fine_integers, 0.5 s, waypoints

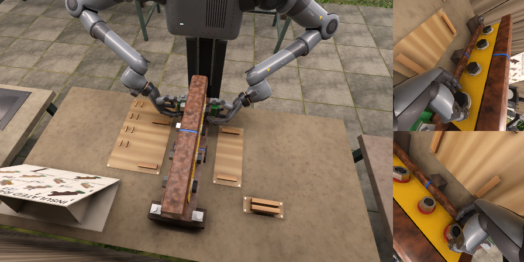R 330 -68 112, 0 100 -1, 23 -1 -97, 46, tips 17 15 124, 26 78 125, 6 78 124, -13 40 66. L 333 67 116, 0 -100 1, -65 1 76, 46, tips 17 -16 124, 26 -78 124, 6 -78 124, -13 -40 66. Base. Camera 840 87 795, -51 -8 -86, -15 99 0
33048,-6756,11181,-15697,-1799,-1787,4644,1693,1512,12351,2635,7768,12465,560,7844,12446,-1312,4025,6600,33279,6745,11589,14930,-5489,5535,4570,1706,-1553,12373,2638,-7791,12424,560,-7755,12397,-1313,-4044,6615,0,0,0

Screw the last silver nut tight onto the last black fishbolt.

33027,-6508,11394,-13364,-9905,-9995,4574,1675,1574,12350,2669,7770,12463,560,7823,12442,-1329,4041,6598,33331,6937,11209,15758,241,-302,4604,1685,-1521,12335,2589,-7776,12421,560,-7900,12553,-1341,-4050,6605,-5,0,1
